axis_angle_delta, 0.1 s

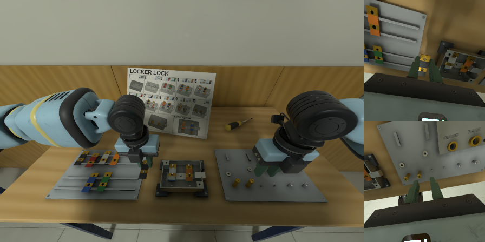R 384 -241 103, 0 0 -100, 1 -100 0, 29. L 431 124 70, 0 1 -100, -1 -100 -1, 23. Base. Head 0 40. Camera 208 0 444, 77 0 -64, 0 -100 0

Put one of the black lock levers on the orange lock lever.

right position: 0.0 0.0 -0.1; rotation: 0.78 0.63 0.01 0.1
left position: 0.3 -5.2 -0.1; rotation: -0.88 -0.46 -0.11 0.3; gripper: 1.6
base: 0.0 0.0 0.0
